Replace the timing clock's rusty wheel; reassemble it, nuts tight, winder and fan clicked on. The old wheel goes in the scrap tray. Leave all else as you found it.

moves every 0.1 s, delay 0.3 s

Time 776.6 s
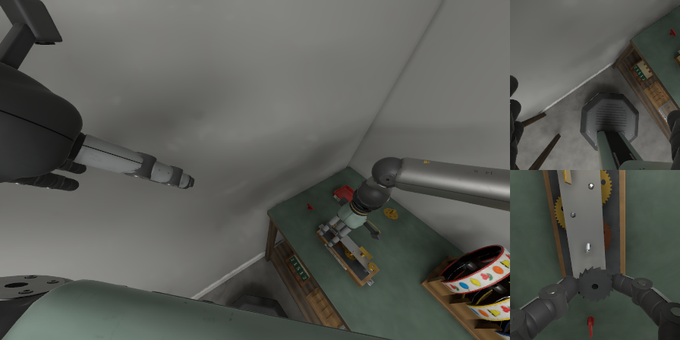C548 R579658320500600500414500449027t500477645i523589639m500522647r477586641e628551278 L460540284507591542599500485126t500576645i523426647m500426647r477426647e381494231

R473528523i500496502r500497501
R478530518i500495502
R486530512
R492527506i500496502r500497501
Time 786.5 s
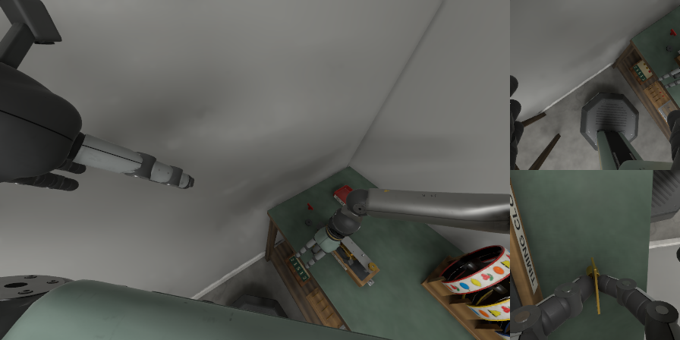C548 R562680304487599492414485451001t500490644i523577645m500509646r477587641e625566281 L460540284507591542599499485126t500576645i523426647m500426647r477426647e381494230

R500498499t500497501i500512492m500502501r500508493
R501491500500506499500t500495500i500510493m500505500r500505496
R503484502500515499500t500492500i500507494m500508500r500504496
R507482507501530498500t500492500m500508500r500503498e510491490
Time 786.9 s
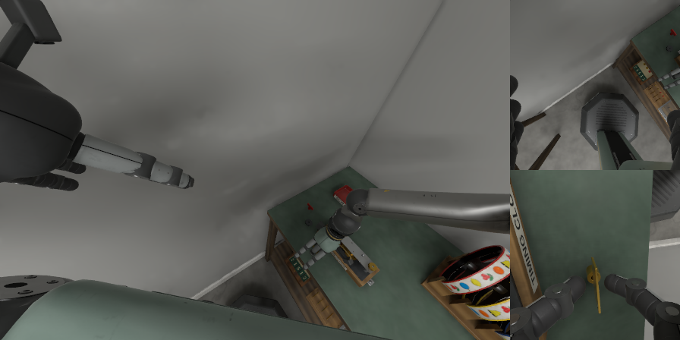C548 R562680304487599492414485451017t500482645i523593636m500516647r477599633e625566281 L460540284507591542599499485126t500576645i523426647m500426647r477426647e381494230

R511481511501544497500m500506500r500504496e510492489
R513482513500550497500t500496500i500504496e509496489
R514483514500551497500i500504496r500502498e506497492
R515484515499551497500i500504496e504494496
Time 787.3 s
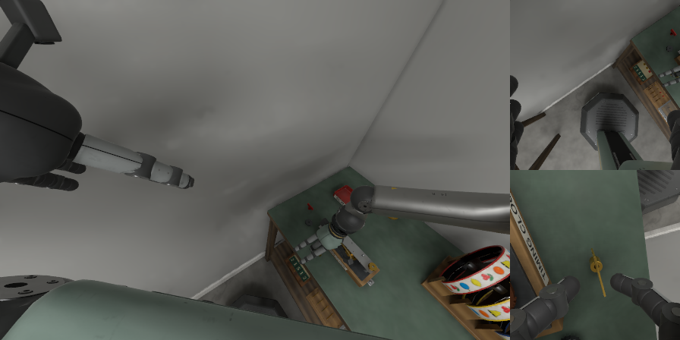C548 R564674306488599497403487481031t500475645i523599632m500524647r477600632e629563277 L460540284507591542599499485126t500576645i523426647m500426647r477426647e381494230

R514484515499550497500e501494500
R514483515498552497500e498495503
R514483515498552498500e497495504
R514484515497552499500
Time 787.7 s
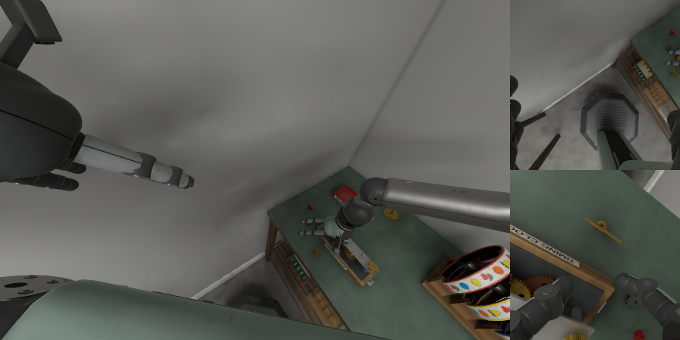C548 R570667313493600503416492554036t500472645i523598633m500526647r477603629e630561275 L460540284507591542599499485126t500576645i523426647m500426647r477426647e381494231

R514485515497549499500i500504496
R512487513498543499500
R509489510498534499500
R505494504499519500500
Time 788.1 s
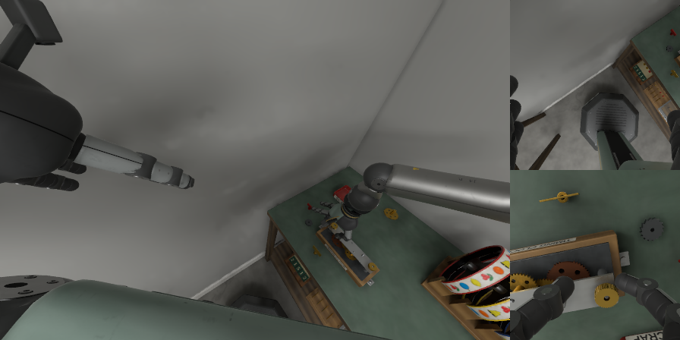C548 R577660320498600502477497597036t500472645i523598633m500526647r477603629e630559276 L460540284507591542599499485126t500576645i523426647m500426647r477426647e381494231

R502497501500507500500i500504496
hold
hold
R499507499
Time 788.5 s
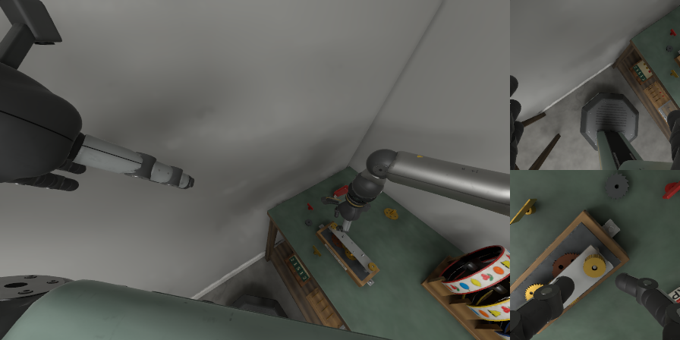C548 R580657324499600500518500598036t500472645i523598633m500526647r477603629e630559276 L460540284507591542599499485126t500576645i523426647m500426647r477426647e381494230

R499514499i500504496e497503504
R500517499
R500515499t500502500i500505495m500498500
R500512498t500505500m500495500
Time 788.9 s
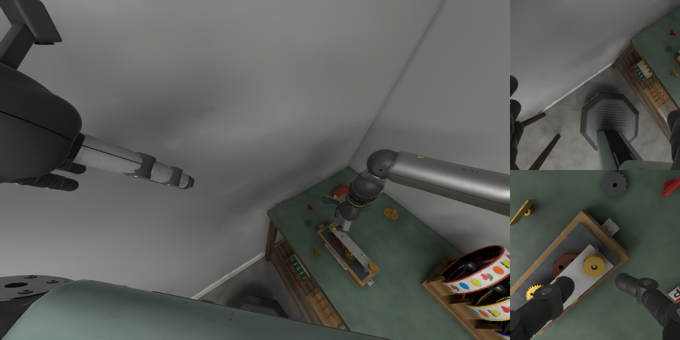C548 R580658324500600500518500598036t500472645i523598634m500526647r477603629e629560276 L460540284507591542599499485126t500576645i523426647m500426647r477426647e381494231

R500508499t500508500m500491500
R500504499t500510500m500495500
Rt500505500m500495500
Rt500505500m500499500
